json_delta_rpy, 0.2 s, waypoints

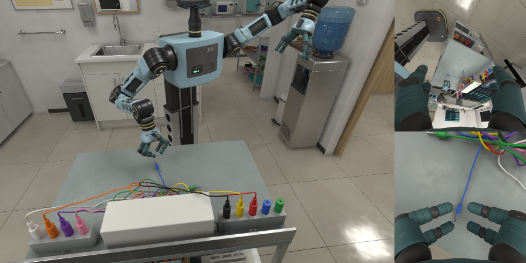R 293 -393 93, 25 2 -97, 6 -100 -1, 20, tips 19 -18 109, 19 18 109, -19 18 109, -19 -18 109. L 452 227 466, -1 -41 -91, 100 -3 0, 112, tips 19 66 131, 19 -66 131, -19 -66 131, -19 66 131. Base. Camera 991 -684 734, -66 49 -57, 60 80 -1

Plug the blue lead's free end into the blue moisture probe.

{"right": {"position": {"x": -28.2, "y": 6.4, "z": -35.7}, "rotation": {"roll": -1.3, "pitch": 14.4, "yaw": -24.0}, "grip": 0.19, "thumb": {"thumb_x": 0.0, "thumb_y": -0.6, "thumb_z": 0.2}, "index": {"index_x": 0.0, "index_y": 0.8, "index_z": 0.2}, "middle": {"middle_x": 0.0, "middle_y": -0.1, "middle_z": 0.1}, "ring": {"ring_x": 0.0, "ring_y": -0.3, "ring_z": -0.2}}, "left": {"position": {"x": 0.1, "y": 0.2, "z": 0.0}, "rotation": {"roll": 0.0, "pitch": 0.0, "yaw": -0.1}}, "base": {"forward": 0.1, "left": 0.0, "turn_left": 0.0}}
